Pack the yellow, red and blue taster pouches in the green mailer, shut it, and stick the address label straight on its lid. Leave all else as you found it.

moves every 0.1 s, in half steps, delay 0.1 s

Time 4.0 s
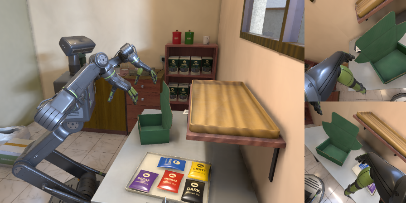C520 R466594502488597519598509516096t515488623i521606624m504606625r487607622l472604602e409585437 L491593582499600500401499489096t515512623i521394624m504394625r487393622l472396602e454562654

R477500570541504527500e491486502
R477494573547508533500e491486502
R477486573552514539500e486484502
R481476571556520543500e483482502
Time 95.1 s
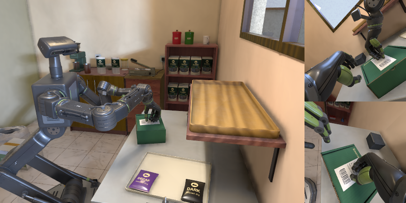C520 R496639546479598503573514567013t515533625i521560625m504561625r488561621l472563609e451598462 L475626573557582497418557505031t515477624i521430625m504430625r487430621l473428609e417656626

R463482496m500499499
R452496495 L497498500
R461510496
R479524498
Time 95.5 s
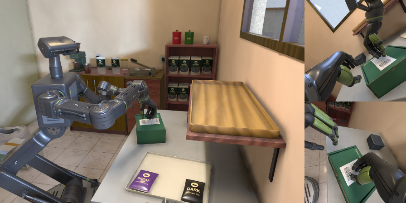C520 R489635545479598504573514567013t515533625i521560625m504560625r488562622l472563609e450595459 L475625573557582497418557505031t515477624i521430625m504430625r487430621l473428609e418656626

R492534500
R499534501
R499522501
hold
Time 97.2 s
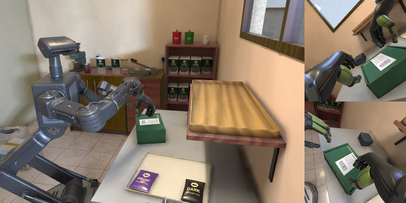C520 R489626531485598512584506555042t515519624i521575625m504576625r487576622l472577610e442593448 L475625573557582497418557505031t515477624i521430625m504430625r487430621l473428609e418656626

R508478438507522493500
R504484461504514496500
R501492483501506499500
R499496496
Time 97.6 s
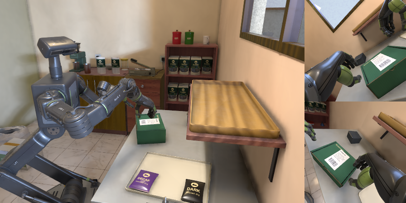C520 R490622519491598518591500542042t515519624i521575625m504576625r487576622l472577610e433593438 L475625573557582497418557505031t515477624i521430625m504430625r487430621l473428609e418656626

hold
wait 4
R498498504
hold
hold
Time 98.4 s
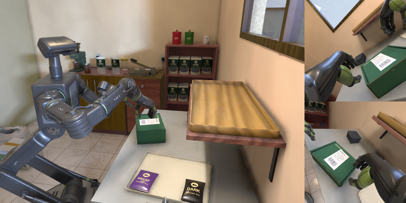C520 R491622519491598518591500542042t515519624i521575625m504576625r487576622l472577610e432593437 L475625573557582497418557505031t515477624i521430625m504430625r487430621l473428609e418656626

hold
hold
hold
hold
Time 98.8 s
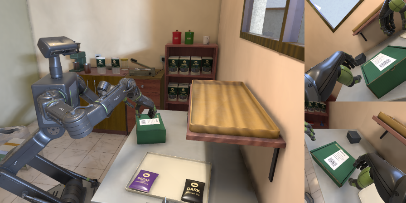C520 R491622519491598518591500542042t515519624i521575625m504576625r487576622l472577610e432593437 L475625573557582497418557505031t515477624i521430625m504430625r487430621l473428609e418656626

hold
hold
hold
hold
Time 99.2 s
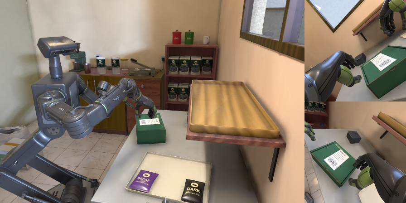C520 R491622519491598518591500542042t515519624i521575625m504576625r487576622l472577610e432593437 L475625573557582497418557505031t515477624i521430625m504430625r487430621l473428609e418656626

done
